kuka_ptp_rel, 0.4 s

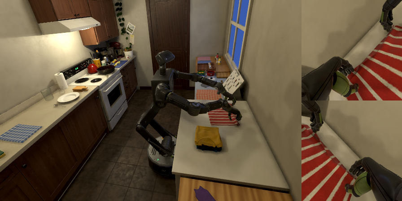R joints 75 28 -88 69 54 -44 39, 669 -127 864, 10 3 -99, 96 26 11, 37, tips 15 21 124, 21 73 126, 4 73 126, -13 74 122, -28 76 109. L joints 69 27 -77 69 48 -49 34, 669 119 863, 10 -3 -99, -96 27 -11, 37, tips 15 -21 124, 21 -73 125, 4 -73 125, -12 -73 122, -28 -75 109. Torso joints 412. Base. Camera 335 -1423 1795, -27 83 -49, 96 25 -11

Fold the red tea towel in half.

R: PTP_REL {A1 -0.36, A2 4.25, A3 -1.85, A4 6.12, A5 2.35, A6 5.46, A7 -5.08}
R: GRIP(39.5)
R: SET_thumb({thumb_x -0.1, thumb_y -1.0, thumb_z 0.0})
R: SET_index({index_x 0.0, index_y 0.9, index_z 0.0})
R: SET_middle({middle_x 0.4, middle_y 1.3, middle_z 0.1})
R: SET_ring({ring_x 0.0, ring_y 1.3, ring_z 0.0})
L: PTP_REL {A1 -1.47, A2 2.51, A3 -0.22, A4 4.87, A5 3.05, A6 4.06, A7 -6.33}
L: GRIP(38.5)
L: SET_thumb({thumb_x -0.2, thumb_y 1.0, thumb_z 0.1})
L: SET_index({index_x 0.0, index_y -1.0, index_z 0.0})
L: SET_middle({middle_x 0.0, middle_y -0.9, middle_z 0.0})
L: SET_ring({ring_x 0.0, ring_y -1.0, ring_z 0.0})
L: SET_little({little_x -0.1, little_y -0.9, little_z 0.0})
SET_torso({t1 -0.8})
